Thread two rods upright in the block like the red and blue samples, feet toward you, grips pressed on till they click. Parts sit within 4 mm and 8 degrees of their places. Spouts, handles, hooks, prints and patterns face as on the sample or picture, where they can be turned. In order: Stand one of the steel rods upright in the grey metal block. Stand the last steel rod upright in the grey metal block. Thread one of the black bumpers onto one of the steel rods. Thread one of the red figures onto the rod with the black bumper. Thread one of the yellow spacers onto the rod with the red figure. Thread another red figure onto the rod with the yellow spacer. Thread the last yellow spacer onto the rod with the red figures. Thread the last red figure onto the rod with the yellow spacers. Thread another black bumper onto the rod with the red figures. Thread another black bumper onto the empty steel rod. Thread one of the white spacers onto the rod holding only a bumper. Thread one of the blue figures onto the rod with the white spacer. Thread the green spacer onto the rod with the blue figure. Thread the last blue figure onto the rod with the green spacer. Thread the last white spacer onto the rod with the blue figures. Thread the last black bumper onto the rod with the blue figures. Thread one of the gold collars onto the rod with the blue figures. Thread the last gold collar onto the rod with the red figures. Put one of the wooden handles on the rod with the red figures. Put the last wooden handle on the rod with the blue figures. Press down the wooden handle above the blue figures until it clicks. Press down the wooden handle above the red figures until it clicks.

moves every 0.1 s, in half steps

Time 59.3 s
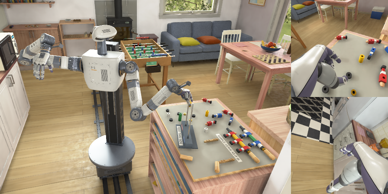C530 R341644574500600500482500402096t515488623i521606624m504606625r487607622l472604602e282637633 L584701586547586481460502408026t515482624i515425626m506457574r490460566l479461560e490717570

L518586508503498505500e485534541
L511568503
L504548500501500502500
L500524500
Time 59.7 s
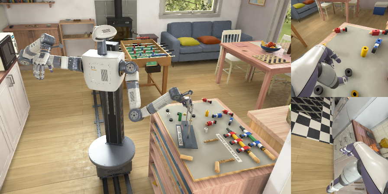C530 R341644574500600500482500402096t515488623i521606624m504606625r487607622l472604602e282637633 L587717587545588483460502408026t515482624i515425626m506457574r490460566l479461560e486722576

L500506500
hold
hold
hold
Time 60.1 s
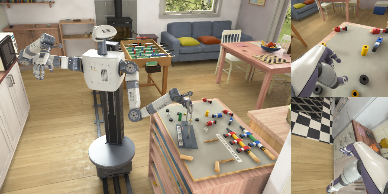C530 R341644574500600500482500402096t515488623i521606624m504606625r487607622l472604602e282637633 L587717587545588483461503408026t515482624i515425626m506457574r490460566l479461560e486723577

L508510491
L517520481
L520528482
L518530487
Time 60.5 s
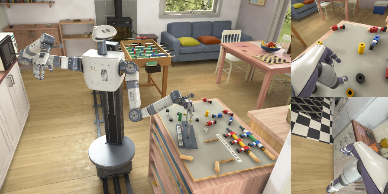C530 R341644574500600500482500402096t515488623i521606624m504606625r487607622l472604602e282637633 L590721584545588483460503408026t515482624i515425626m506457574r490460566l479461560e486723577

L517528493
L513524495
L506516499
hold
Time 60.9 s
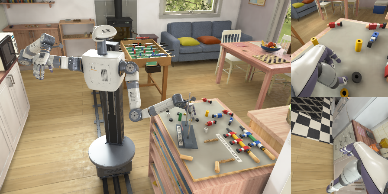C530 R341644574500600500482500402096t515488623i521606624m504606625r487607622l472604602e282637633 L592726583545588483460503408026t515482624i515425626m506457574r490460566l479461560e487723577

hold
L502502499t500494500i500506500
Lt499488500i500512500
Li500513500
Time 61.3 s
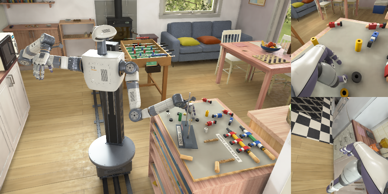C530 R341644574500600500482500402096t515488623i521606624m504606625r487607622l472604602e282637633 L592726583545588483460502408017t516476625i515433626m506457574r490460566l479461560e487723577

Lt499489500i500506500
Lt499494499i500504499
Lt499494499i500502500
Lt500495498i501506499m500500499r500500499l500500499
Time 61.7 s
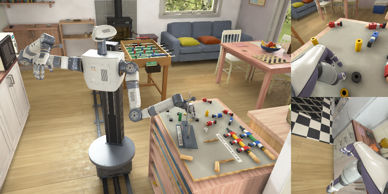C530 R341644574500600500482500402096t515488623i521606624m504606625r487607622l472604602e282637633 L592726583545588483460502408008t516470625i515438625m506457574r490460566l479461560e487723577

Lt499493498i501508498m500500497r500500497l501500497
Lt500494498i501507498
Lm500500497r500500497l501500497
Lm500500497r500500497l500500497
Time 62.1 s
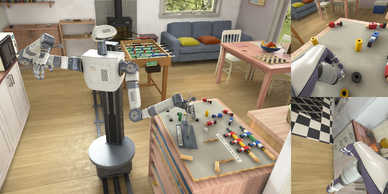C530 R341644574500600500482500402096t515488623i521606624m504606625r487607622l472604602e282637633 L592726583545588483460503408000t516463622i517447623m506457570r490460562l479461556e487723577

Lt500499500m500500497r500500497
Lt499504502i499493502m500501503r500500502l500499504
L500498500t499511502i498486502m500500505l500499504
L495480503t499518501i498480501
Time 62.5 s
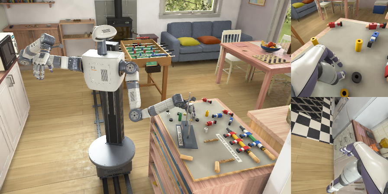C530 R341644574500600500482500402096t515488623i521606624m504606625r487607622l472604602e282637633 L592726583545588483460503408008t515470624i515437625m506457573r490460563l479460558e487723577

L490456503500502500500t500517500r500500502l500500502
L489430504500504500500t500509500m500500501r500500502e520488486
L490412503500506500500
L492404502501512502500
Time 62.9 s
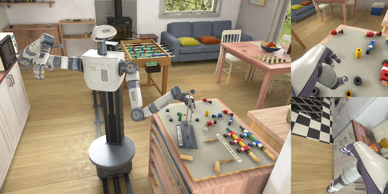C530 R341644574500600500482500402096t515488623i521606624m504606625r487607622l472604602e282637633 L590710584544588481457503410026t515482624i515425625m506457574r490460565l478461560e491720574

L494408501501520506500t500499500
L499442498502526508500
L504480491503530505500
L507516480498530497500
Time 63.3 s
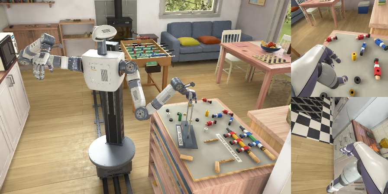C530 R341644574500600500482500402096t515488623i521606624m504606625r487607622l472604602e282637633 L590700582537589475440502420025t515481624i515425625m506457574r490460565l478461560e498715571

L509540472490526487500e465532527
L509564472490518487500e452540537
L510576481492512491500
L507566489
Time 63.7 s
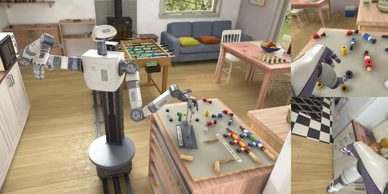C530 R341644574500600500482500402096t515488623i521606624m504606625r487607622l472604602e282637633 L592713577539585465431502428025t515481624i515425625m506457574r490460565l478461560e489722577

L505548493499504498500
L502526496499502498500
hold
hold
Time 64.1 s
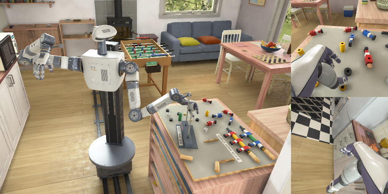C530 R341644574500600500482500402096t515488623i521606624m504606625r487607622l472604602e282637633 L592718576540584464430503429025t515481624i515425625m506457574r490460565l478461560e486724579

hold
L504512495
L510524490
L514530488
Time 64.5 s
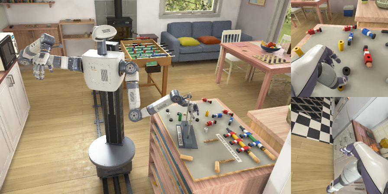C530 R341644574500600500482500402096t515488623i521606624m504606625r487607622l472604602e282637633 L593720575540584464430502429025t515481624i515425625m506457574r490460565l478461560e486725580

L514528488
L510524490
L509518492
L506510494
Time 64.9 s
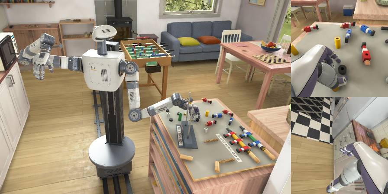C530 R341644574500600500482500402096t515488623i521606624m504606625r487607622l472604602e282637633 L596726573540584464430503429025t515481624i515425625m506457574r490460565l478461560e485725580

L502504499
hold
Lt500495500i500505500
Lt500489500i501511500
Lt500488500i501511500
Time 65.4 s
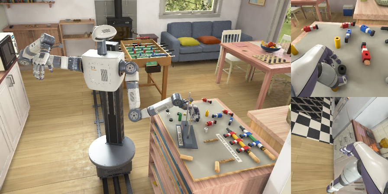C530 R340644574500600500482500402096t515488623i521606624m504606625r487607622l472604602e282637633 L596726573540584464430502429020t516478624i515430625m506457574r490460565l478461560e485725580

Lt499489500i500509500
Lt499496499i500503499m500500499l500500499
Lt499493498i500505498m500500497r500500497l501500497
hold
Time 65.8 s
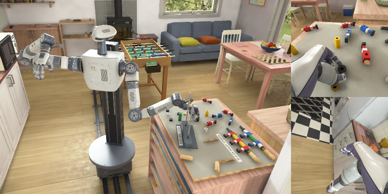C530 R341644574500600500482500402096t515488623i521606624m504606625r487607622l472604602e282637633 L596726573540584464430502429012t516473625i515436625m506457573r490460565l479461559e485725580

Lt499491498i501506499m500500497r500500497l501500497
Lm500500497r500500497l500500498
Lt499492498m500500497l500500498
Lm500500497r500499497l500500498
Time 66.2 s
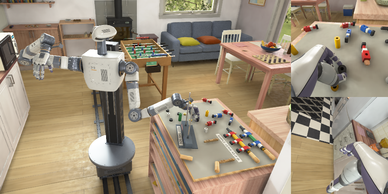C530 R341644574500600500482500402096t515488623i521606624m504606625r487607622l472604602e282637633 L596726573540584464430502429011t516473624i516437625m506456569r490460561l479460555e485725580

L500498500m500500497l500499498
L497478499
L492454498501500497500t499493499m500499498r500499499l500499498
L471432494504502491500t500496499i500504499l500500499e493496492
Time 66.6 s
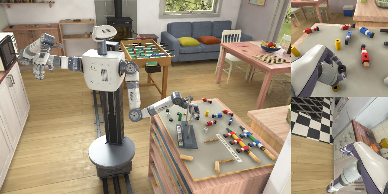C530 R341644574500600500482500402096t515488623i521606624m504606625r487607622l472604602e282637633 L595721573540584464430503429011t515472624i515437625m506456566r490459559l478459553e486724579

L447422489508502486500m500500501r500499501l500500501e475502496
L435418487509502483500t500495499e461502497
L431418484508504482500
L431420484508504482500m500500501
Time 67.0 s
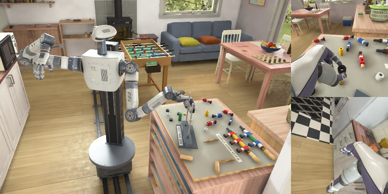C530 R341644574500600500482500402096t515488623i521606624m504606625r487607622l472604602e282637633 L585706571548581468430514430011t515473624i515436625m507456567r490458559l478459554e479724578

L430416483508504482500t501494499i501505499
L437414479506504487500t501493499i501506499m500500499
L445410476503506494500t501492498i501507498r499500499l501500499e513484474
L456408472500508500500t500492498i501508498m500499498r499499498e544474465
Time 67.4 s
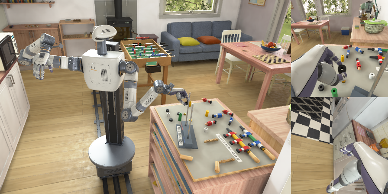C530 R340644574500600500482500402096t515488623i521606624m504606625r487607622l472604602e282637633 L569685566556577470430525434011t516472625i515436625m507456566r490458559l478459554e475721573

L469406470499510505500l500500498e551450440
L481400463495512512500e551414408
L491402461493512520500e534380390
L502406460492514526500e504346387
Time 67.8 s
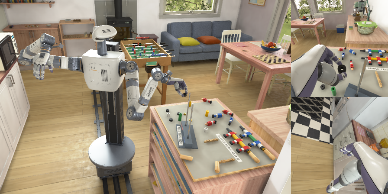C530 R341644574500600500482500402096t515488623i521606624m504606625r487607622l472604602e282637633 L564665558547580463423517439011t516472624i515436625m507455565r490457558l478459552e485704556

L511414459492516526500t500494499i501507499e492338406
L514440464495516519500i501506499e489374442
L515466473497512511500i501507498l501500501e486418469
L509488483498508504500i501506498r500500501e488460486
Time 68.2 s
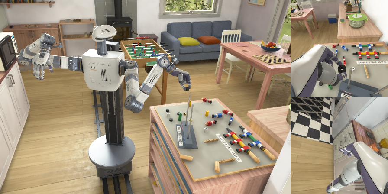C530 R341644574500600500482500402096t515488623i521606624m504606625r487607622l472604602e282637633 L566652551530585456415503447011t516472625i515437626m507455565r490457558l478459552e483677542

Lt500495499i500504499m500501502r500501501
Lr500501502l500500501
Ll500500501
L502500499i501505499m500500501
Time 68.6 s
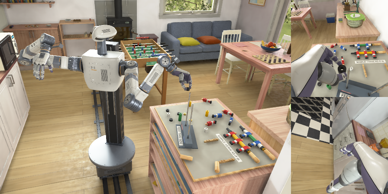C530 R341644574500600500482500402096t515488623i521606624m504606625r487607622l472604602e282637633 L566651550530584455414502448011t516472625i515436626m507456567r490458560l478460554e482675541

L508502491498498501500
L514504480498498504500
L515506478496500505500
L514508480
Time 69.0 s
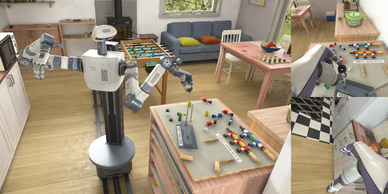C530 R341644574500600500482500402096t515488623i521606624m504606625r487607622l472604602e282637633 L568652547528584454415500448011t516472625i515436626m507456567r490458560l478460554e483675541

L507512489498504501500
L503518498498506501500
L501526502500508500500
L501538502500512500500
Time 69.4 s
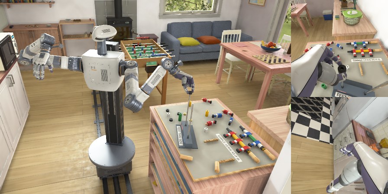C530 R341644574500600500482500402096t515488623i521606624m504606625r487607622l472604602e282637633 L570656545526584452413499451011t516472625i515436626m507456567r490458560l478460554e482676541

L502562499500522500500
L503584501500528500500
L503600501500532500500
L504606502500536500500
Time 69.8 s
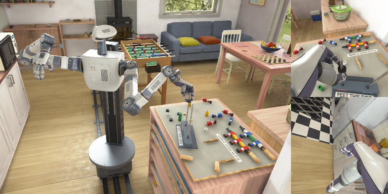C530 R341644574500600500482500402096t515488623i521606624m504606625r487607622l472604602e282637633 L570670545518584449406499466011t516472625i515436626m507456567r490458560l478460554e479686545

L504608500500536500500
L504606500500534500500t500494498i500506498
L503608501500536500500t501492498i501508498
L503606501500536500500m500500499r500500499
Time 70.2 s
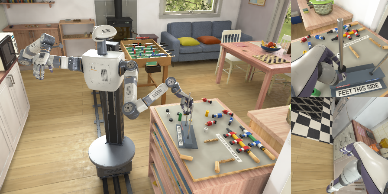C530 R341644574500600500482500402096t515488623i521606624m504606625r487607622l472604602e282637633 L570696545501584446400499496011t516472624i515436625m507456567r490458560l478460554e478698551

L504596500500532500500t500492498i501508498m500499498r500500498l501500499
L503582501500526500500r500499498
L503558501500520500500
L500536500500512500500t500495499i501505499
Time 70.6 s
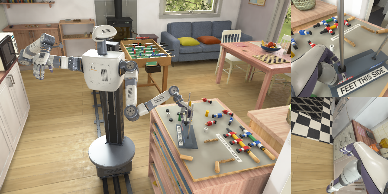C530 R341644574500600500482500402096t515488623i521606624m504606625r487607622l472604602e282637633 L570714545490584447401499516011t516472624i515437625m507455565r490458558l479460553e479706557

L500518500500506500500t500498500i500502500r500501500
Lt500501500i500499500
L500500500t500503500i500497500
Lt500505500i500495500
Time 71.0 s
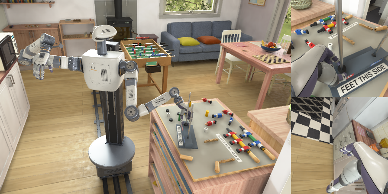C530 R341644574500600500482500402096t515488623i521606624m504606625r487607622l472604602e282637633 L570716545489584447402499519014t516474625i515435626m507455565r490458558l479460553e480707558

Lt500508500i500491500m500500502r500501503l500501503
Lt499505500r500502503l500501504
Li500496500m500501507r500502503l500501503
Lm499501507r500501503
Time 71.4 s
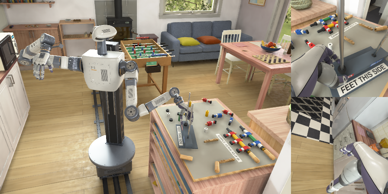C530 R341644574500600500482500402096t515488623i521606624m504606625r487607622l472604602e282637633 L570716545489584447402499518024t515480625i515426626m507456569r490460562l478461556e479707558

Ll501500502
Lr500500502
Lm500500501r500500502
Ll500500502
Lr500499501
Lr500499501
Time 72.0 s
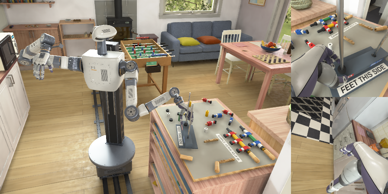C530 R341644574500600500482500402096t515488623i521606624m504606625r487607622l472604602e282637633 L570716545489584447402499518024t515480625i515426626m506457574r490460565l479461560e479707558

L502500503
L505496520500496500500
L511490542502490499500t500498500i500502500
L524484562501480497500t500494499i500506499m500500499r500500499l500500499
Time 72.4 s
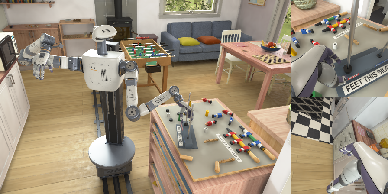C530 R341644574500600500482500402096t515488623i521606624m504606625r487607622l472604602e282637633 L572714551492584447401499513022t515479625i515427626m506457574r490460566l479461560e481708559

L538482570500470496500t500499500i500502500m500500501r500500501l501500500
L554482570498466492500t499500500m500500501r500500501
L569482567497466488500t500501500
L577482562496466486500
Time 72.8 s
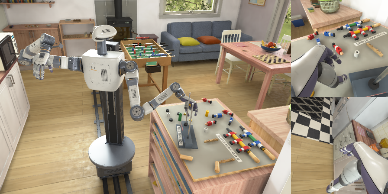C530 R341644574500600500482500402096t515488623i521606624m504606625r487607622l472604602e282637633 L585710566511583446401506489020t515478624i515428626m506457574r490460567l479461560e488707559

L580482558495468484500
L583482556497468483500
L584482553497470483500
L586484552499470487500
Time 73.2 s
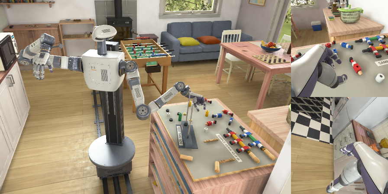C530 R341644574500600500482500402096t515488623i521606624m504606625r487607622l472604602e282637633 L604706578532579448407516467020t515478624i515428626m506457574r490460567l479461560e498706561

L587488551500470488500
L589492550502470492500
L589496550503472498500
L591502549505472504500
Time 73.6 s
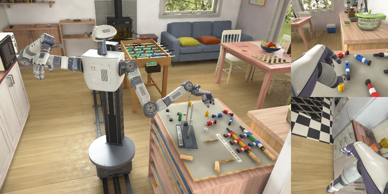C530 R341644574500600500482500402096t515488623i521606624m504606625r487607622l472604602e282637633 L623705589545579458417520448020t515478624i515428626m506457574r490460567l479461560e510702563

L592510546503474510500
L592518544504476519500
L589524541503478526500
L583532535503482529500
